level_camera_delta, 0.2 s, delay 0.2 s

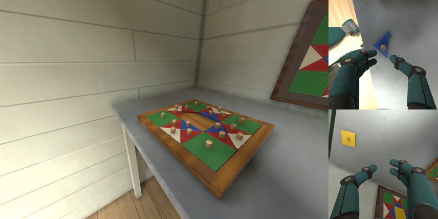R 550 -95 -59, 0 100 -1, -92 1 40, 29, tips 0 -23 146, 12 23 147, -12 22 147. L 162 145 3, 0 100 0, 89 0 45, 29, tips 0 23 146, 12 -22 146, -12 -22 147. Base. Camera 208, 0 41 91, 100 0 0

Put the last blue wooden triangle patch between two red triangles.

R500500500500500500501t500500500i500500500m500500500 L497519512500500500490t500495500i500505500m500505500 B500500500
